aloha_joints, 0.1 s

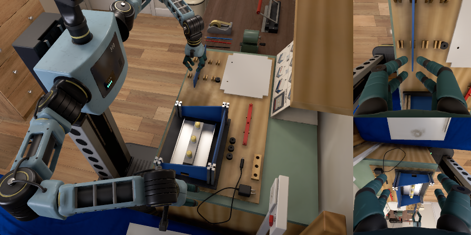R joints 124 76 -120 99 -64 87 15, 441 -347 1047, -3 32 -95, -100 -9 0, 100, tips 18 -58 131, 19 58 131, -19 58 131, -19 -58 131. L joints 69 89 -84 133 -100 80 45, 337 318 915, 0 0 -100, 100 -1 0, 16, tips 19 16 131, 19 -16 131, -19 -17 131, -19 16 131. Torso joints 714. Base. Camera 588 -615 1793, -23 56 -79, 96 27 -9
[1.213, 1.545, -1.458, 2.316, -1.745, 1.398, 0.778, 0.14, 0.019, 0.016, 0.131, 0.019, -0.016, 0.131, -0.019, -0.017, 0.131, -0.019, 0.016, 0.131, 2.160, 1.332, -2.086, 1.720, -1.116, 1.525, 0.264, 0.89, 0.018, -0.058, 0.131, 0.019, 0.058, 0.131, -0.019, 0.058, 0.131, -0.019, -0.058, 0.131, 0.714, 0.000, 0.000, 0.000]

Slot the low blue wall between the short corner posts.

[1.205, 1.571, -1.463, 2.298, -1.744, 1.379, 0.736, 0.14, 0.019, 0.016, 0.131, 0.019, -0.017, 0.131, -0.019, -0.016, 0.132, -0.019, 0.017, 0.131, 2.160, 1.333, -2.086, 1.721, -1.117, 1.525, 0.264, 0.89, 0.019, -0.058, 0.131, 0.019, 0.058, 0.131, -0.019, 0.058, 0.131, -0.019, -0.058, 0.131, 0.714, 0.000, 0.000, 0.000]
